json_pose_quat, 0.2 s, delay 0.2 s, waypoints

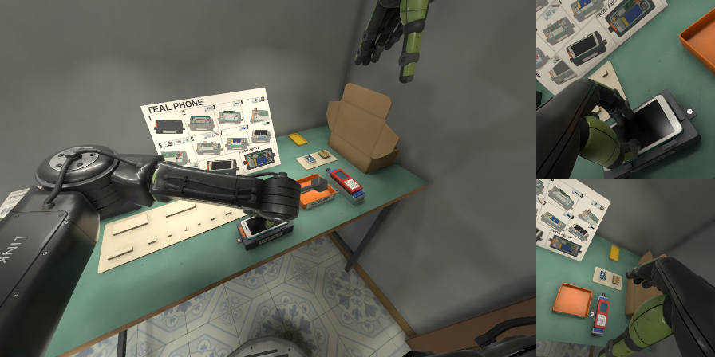R 419 -256 420, 0 0 -100, 100 0 0, 96, tips 15 -12 123, 21 106 124, 4 106 125, -13 107 122, -28 104 102. L 413 -58 57, 1 -1 -100, -96 -27 0, 26, tips 14 -26 124, 23 -68 125, 6 -67 125, -10 -40 66, -21 -39 59. Base. Head -10 42. Camera 102 -15 488, 73 -12 -67, -17 -99 0
{"right": {"position": [0.419, -0.256, 0.420], "rotation": [0.001, -0.707, -0.707, 0.000], "gripper": 0.096, "thumb": [0.015, -0.012, 0.123], "index": [0.021, 0.106, 0.124], "middle": [0.004, 0.106, 0.125], "ring": [-0.013, 0.107, 0.122], "little": [-0.028, 0.104, 0.102]}, "left": {"position": [0.413, -0.058, 0.057], "rotation": [0.003, 0.798, -0.603, 0.007], "gripper": 0.026, "thumb": [0.014, -0.026, 0.124], "index": [0.023, -0.068, 0.125], "middle": [0.006, -0.067, 0.125], "ring": [-0.010, -0.040, 0.066], "little": [-0.021, -0.039, 0.059]}, "base": [0.000, 0.000, 0.000], "head": [-0.166, 0.736]}

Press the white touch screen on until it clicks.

{"left": {"position": [0.411, -0.057, 0.041], "rotation": [0.000, 0.798, -0.603, -0.002], "gripper": 0.016, "thumb": [0.016, -0.034, 0.123], "index": [0.023, -0.065, 0.125], "middle": [0.006, -0.064, 0.125], "ring": [-0.010, -0.040, 0.063], "little": [-0.021, -0.039, 0.057]}}
